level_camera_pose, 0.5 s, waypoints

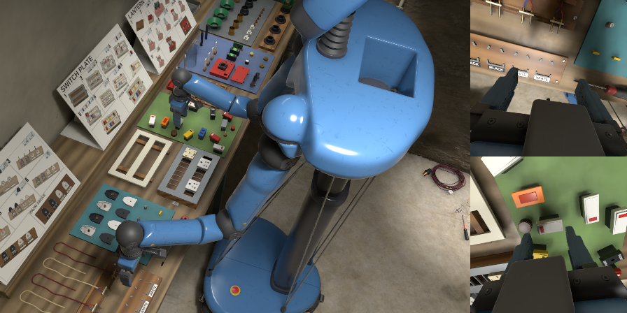R -62 1438 1293, 1 100 -1, 37 0 93, 53. L -158 1380 599, 0 100 0, 28 0 96, 94. Base. Camera 1508, 9 79 61, 99 -11 0
R484859573501600499537500593053 L460845400500600500528500596094 B500500500

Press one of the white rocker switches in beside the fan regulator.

R484860574501600500537500593053
